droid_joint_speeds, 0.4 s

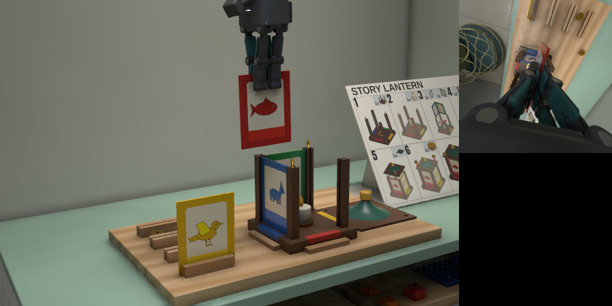R joints 159 -6 26 95 -5 -64 141, 680 56 322, 0 -2 -100, 92 -39 0, 2. Torso joints 499. Camera 73 886 430, 62 -75 -22, -77 -63 -3

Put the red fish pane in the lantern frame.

[0.26, 0.15, -0.01, 0.46, -0.05, 0.15, 0.00, 1.00, 0.000]
